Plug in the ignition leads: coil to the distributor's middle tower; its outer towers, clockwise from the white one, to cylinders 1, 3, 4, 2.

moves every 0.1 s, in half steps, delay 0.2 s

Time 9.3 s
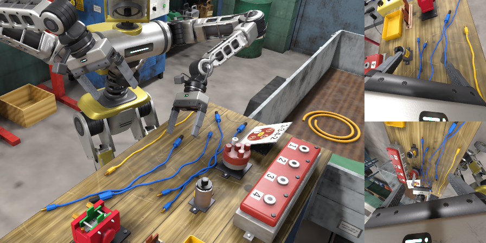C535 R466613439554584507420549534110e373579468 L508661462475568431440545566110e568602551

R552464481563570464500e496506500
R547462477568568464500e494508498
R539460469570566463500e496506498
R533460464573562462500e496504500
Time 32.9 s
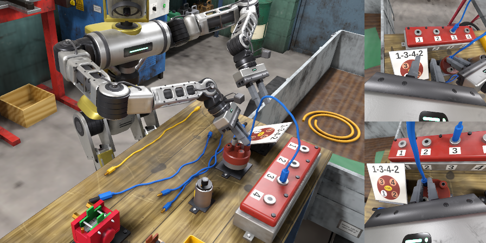C535 R563669468569568475466500406012e462626448 L577650495542568440418500442026e571603597

R500500500502500501500
R500498500
R500506500501500503500
R498516499500500504500
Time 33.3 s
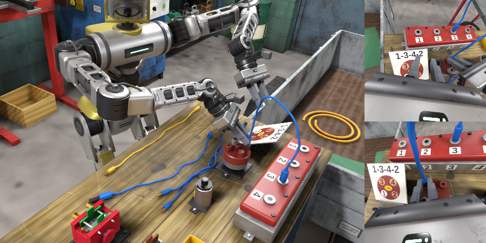C535 R563669468569568475466500406012e462626447 L577651495542568440418500442026e571603597

R498514499501500503500
R498510499
R500508500501500503500
hold
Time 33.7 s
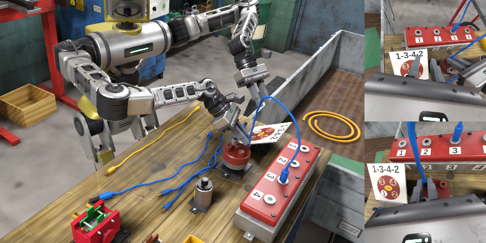C535 R563669468569568475466500406012e462626448 L577650495542568440418500442026e571603597

hold
R500500500500500500500
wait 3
R500500500500500500510
R500500500500500500509
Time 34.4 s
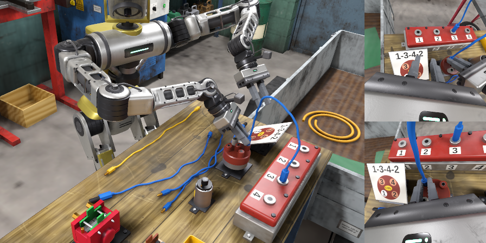C535 R563669468569568475466500406012e462626447 L577650495542568440418500442026e571603597

hold
hold
R497500501 L497502501504502502500
R488494503501500503500 L493506501509504504500
R475484507500498504500 L488510503518508503500
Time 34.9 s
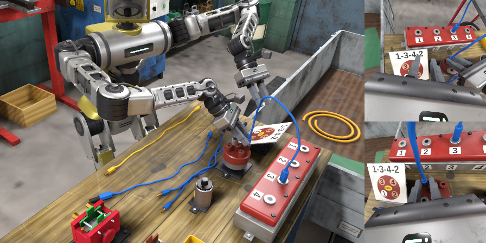C535 R563669468569568475466500406021e462626447 L577650495542568440418500442026e571603597

R462470512500496511500 L481514505526512505500
R451466514498492521500 L475518507530514506500
R439470505498488530500 L473522508532514507500
R429482494498486534500 L471524507532512507500
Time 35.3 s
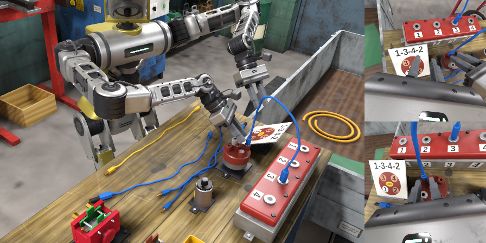C535 R559667470568570476467499406021e459623446 L575652496538574445416504446026e571600594

R420490483498484536500 L469524506533512505500
R413498474495484537500e457472479 L466526509534514506500
R408504467495484537500e452474480 L463528510534514508500
R402510460498486536500e447482477 L463528510532514507500e493482451
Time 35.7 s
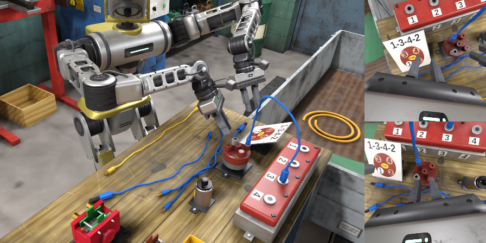C535 R543661469551584481478491403021e453616443 L569657497529588463410512458026e571596586

R400516455498486536500 L463528510532514507500
R397520452497484538500 L461526510532514507500
R398522450497484538500 L461528510532514507500
R399524446497486538510 L461528510533514505500
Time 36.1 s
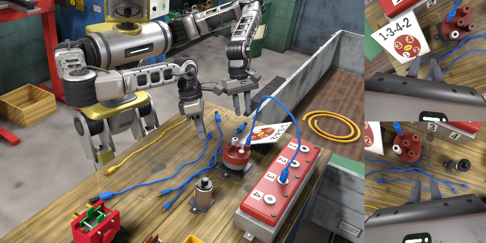C535 R525662463533593483490485402021e442612438 L562662499522595480406516469026e570592576

R399526446495486537500e446498488 L463528510533512505500
R400526444496486535500e447498491 L462528512532512507500
R402526445496486535500e453504493 L462528512532514507500
R402528443497486538500e455506494 L465526511532514507500
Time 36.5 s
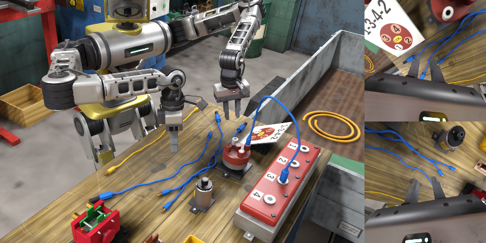C535 R504667452509598483506483402031e430613435 L553668501517598502403517483026e568592563

R406530445497484538500e460506496 L466526509532514507500
R410528446496484535500 L468524508532512507500
R415528449496486535500 L470524509533512505500
R420526453496486535500 L474522511533514505500
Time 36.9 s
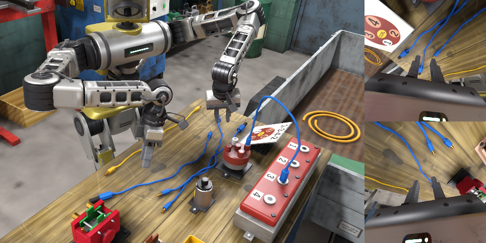C535 R480673439482596480523485404031e420613434 L545674504513596526401514499026e565594551

R429526457498486536500e491496501 L478520510532514507500
R440522463496486535500e506482502 L482518507532514507500
R452518469496484535500 L486516507532514507500
R466516477497484533500 L491516507530512506500
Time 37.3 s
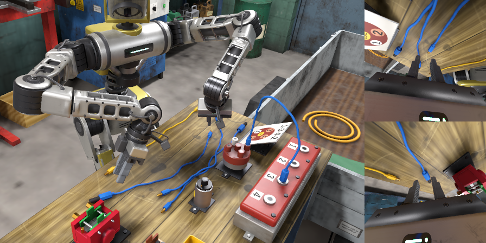C535 R463679429460588475537491408031e415615434 L539679506513587547401509511026e560600539

R481514488496488529500 L495514507526510505500e478524465
R494510498498492521500 L498510504518508503500
R500504500498496510500 L501504503508504501500
hold
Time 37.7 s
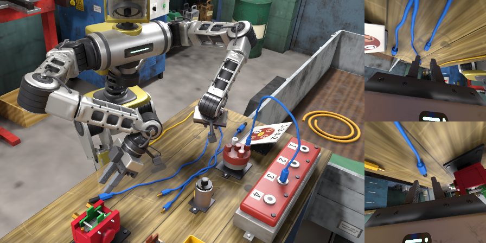C535 R455683424443576468548499412031e420614434 L537682508514576564402501521026e555606530

L500500500
hold
R499504502 L500504500
R499512502 L502512501500502500500
R497522501 L501520503
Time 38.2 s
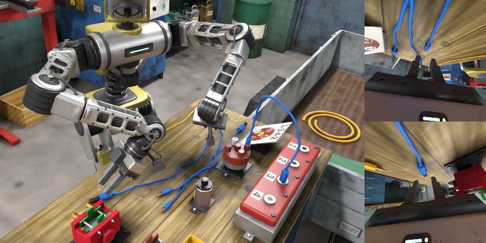C535 R455683424441573466550500413031e422615434 L537683508515573566403499523026e555607529

R498528499 L501528503501504498500
R498532499 L501534503
R500532500 L501534503
R500528500 L500528500
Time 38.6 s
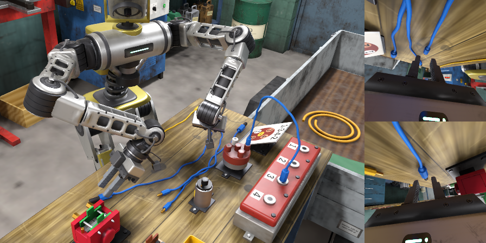C535 R455687424441573466549500413031e422617433 L537687508517573566403500525026e554610528

R500518500 L500518500
R500510500 L500510500
hold
hold
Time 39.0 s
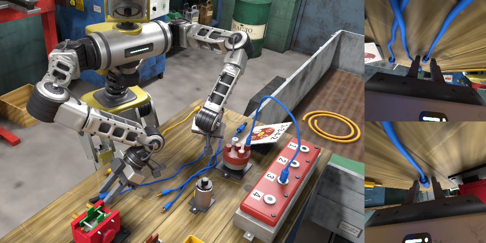C535 R455693424441573466549500413031e424620433 L537693509517573566403500525026e554614527

R500502500500498500469 L500502500498500499474
hold
R500502500
L503502499500500500500
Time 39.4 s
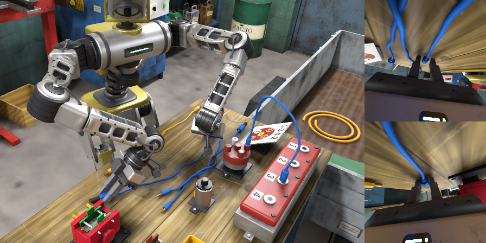C535 R455693425441573466550500413022e424620433 L537693509517573566403500525023e554614527

hold
hold
R500492500 L502490501
R500478500501502498500 L500476500498500499500
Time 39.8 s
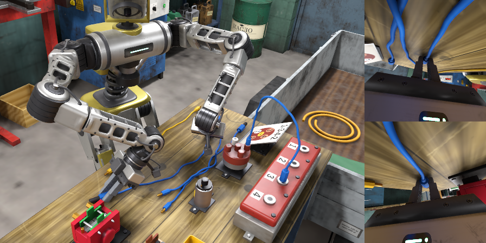C535 R455693425441573466550500414018e424620433 L537693509517573566403500525012e554614527

R502460501499506491500 L498460499492498499500e506464516
R506450501499510482500 L499452497484494497500e511452526
R518448499499514476500 L502450490476490496500e517448538
R535448500500516470500 L503454484471488496500e516452539
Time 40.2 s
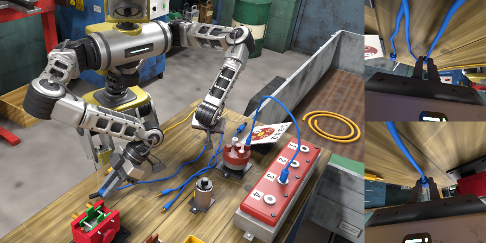C535 R455689425442574467549499413018e422618433 L537688508517575564403501525012e555610528

R553450499499518467500 L506458476468486497500
R565452495499518467500 L507462473468486497500
R579456493499518467500e518480503 L511464470467488495500
R588458492499518467500e531480504 L510468465467488495500
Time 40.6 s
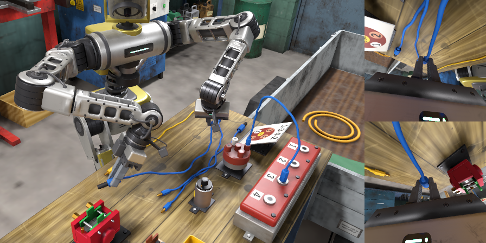C535 R463676424458586473535488407018e417613434 L538677504514587547401509514012e558600537

R595460493499518467500e537484505 L513470460467488495500
R602464491498518464500e543490505 L514472458467488495500
R607470489498518464500e547494507 L514472456467488497500
R609474488497516466500e553498509 L517476455467488497500
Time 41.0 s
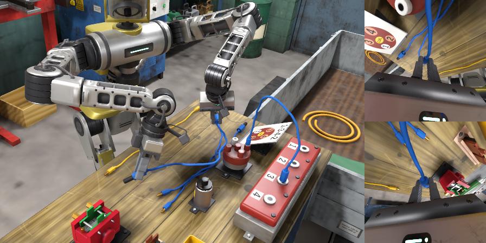C535 R482667422476594476518480404018e423609435 L540671497515596526401514502012e560594544

R611478489499516467500e556500511 L518478453467488495500
R614482488499518467500 L518478453467488495500
R614488488498518464500 L516480452467488495500
R614490488498518464500 L519484451467488495500
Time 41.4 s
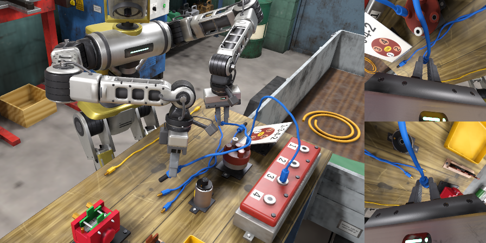C535 R503662420494597477503477403018e434608437 L543666488516599506402516491012e561591548

R614490488497518466500 L519484451467488495500
R613492485497518466500 L520486454467488497500e502494512
R610494486497518466500 L519488456467488497500
R606496486497518466500 L519490456467488495500
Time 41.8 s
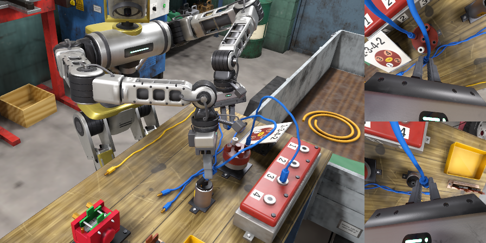C535 R530659417518595475481478404018e447611440 L547662477520596482404516477012e562590551

R601498487498518464500 L521494457467488495500
R595500486498518464500 L519498460467488495500
R584502486497518466500 L518500462467488495500
R575502488497518466500 L517502466467488495500
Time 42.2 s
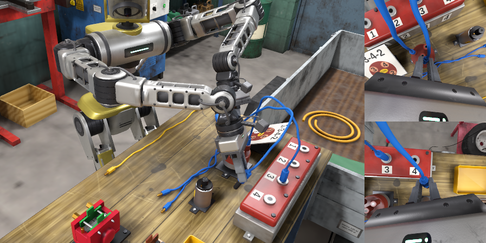C535 R552658414537588470463485408018e461615447 L552660468525589461407511465012e563590553

R561502489497518466500e522514520 L517504470467488495500e504508500
R550504491497518466500e508514508 L515506476469488496500
R527506492497514471500e491510490 L506506485473490497500
R512510497499510478500 L503508493477492497500
